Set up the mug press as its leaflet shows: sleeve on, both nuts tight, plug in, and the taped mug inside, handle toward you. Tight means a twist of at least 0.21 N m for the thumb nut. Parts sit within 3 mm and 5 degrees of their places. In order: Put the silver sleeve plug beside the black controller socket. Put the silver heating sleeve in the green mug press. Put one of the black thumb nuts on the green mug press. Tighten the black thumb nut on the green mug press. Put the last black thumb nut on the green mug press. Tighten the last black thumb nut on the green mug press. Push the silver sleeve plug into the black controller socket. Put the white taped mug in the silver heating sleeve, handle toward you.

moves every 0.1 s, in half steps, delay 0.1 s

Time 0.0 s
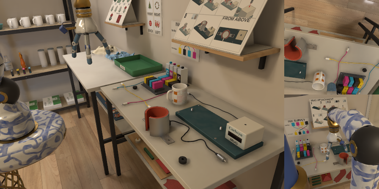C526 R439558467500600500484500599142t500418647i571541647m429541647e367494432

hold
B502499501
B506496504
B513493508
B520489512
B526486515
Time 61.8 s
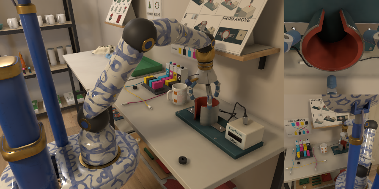C526 R558611462510599505502494600098t500444647i550529647m451528647e492531407

R475494466502500501500t500504500i490495500m511494500
R473496459t500504500i490494500m510494500
R469498449t500506500i490494500m510494500e456482479
R467498446t500508500i490494500m510494500
R467502443t500512500i489494500m510494500
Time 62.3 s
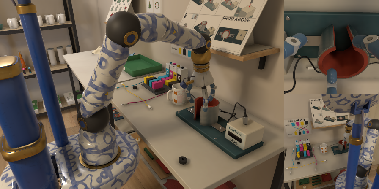C526 R551610451510599506502494600071t500452647i536521647m466520647e482526403

R465506442t500512500i495497500m504497500
R467510443501502503500t500512500i495497500m504498500
R468514441t500503499i494496498m505497498
R469518442498500503500t500513496i479488492m520489492
R469520442498500503500t500504500i499499500m501500500
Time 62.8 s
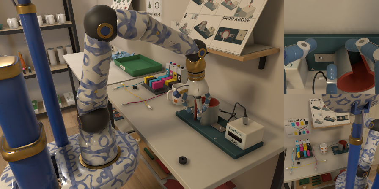C526 R542613435509599506503493600046t500466646i526515646m475515646e468521402

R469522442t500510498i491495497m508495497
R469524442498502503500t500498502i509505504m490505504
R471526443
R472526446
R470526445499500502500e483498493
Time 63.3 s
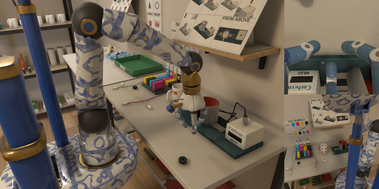C526 R535620420507600506504494600039t500471646i523514646m476513646e460519403

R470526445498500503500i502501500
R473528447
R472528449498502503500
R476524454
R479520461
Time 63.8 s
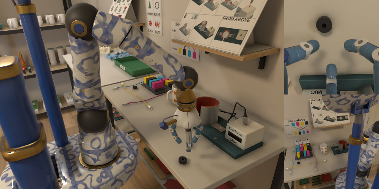C526 R527627406505600505505495600043t500470646i526515647m474514646e457519400

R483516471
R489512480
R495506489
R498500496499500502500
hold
